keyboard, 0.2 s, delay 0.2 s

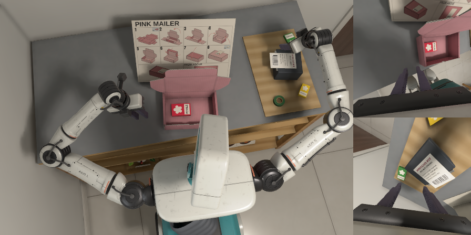R 504 1239 775, -8 87 49, -86 19 -47, 75. L -140 1231 428, 30 95 2, 95 -30 4, 30. Base. Camera 1373, 0 95 32, 100 0 0

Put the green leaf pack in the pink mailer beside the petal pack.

R> d13 f3 w21 e6 j3
